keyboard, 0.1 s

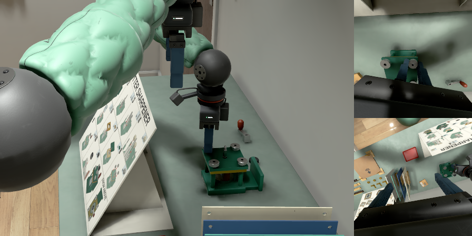R 4 402 960, 0 100 0, -7 0 100, 110. L 95 746 1280, 0 100 0, 8 0 100, 23. Camera 845, 1 46 89, 100 -2 0

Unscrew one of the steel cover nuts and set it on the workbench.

L> q12 x8
